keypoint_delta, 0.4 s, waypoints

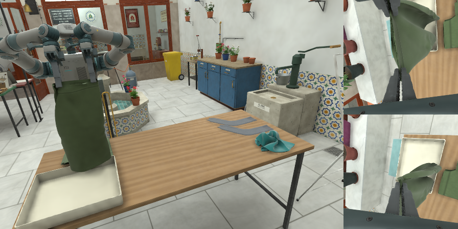R -538 198 909, 18 88 -45, -32 48 82, 6. L -396 198 963, 17 88 -45, -31 48 82, 6. Base. Camera 728, -3 39 92, 100 7 0

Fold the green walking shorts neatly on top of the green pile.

R505533483503493490501499496 L507534484503498495505491488 B500500500
